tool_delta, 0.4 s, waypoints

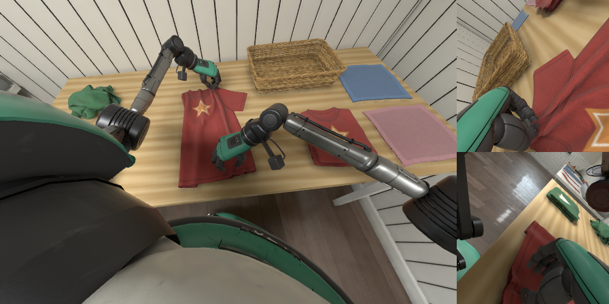R -17 453 209, -3 100 0, -99 -3 -14, 32, tips 14 23 124, 22 71 126, 4 70 126, -13 70 122, -27 72 110. L -96 452 605, 0 98 21, -99 3 -13, 0, tips 14 -44 121, 17 -58 125, 4 -54 123, -12 -52 122, -27 -53 110. Base. Head 26 54. Camera 492, -4 87 50, 100 5 0

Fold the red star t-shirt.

R498493502500500500514t500492500i500507499m500508499r500508500l500508500 Lt505476487i503519492m500506497r500500500l500500500 B500500500
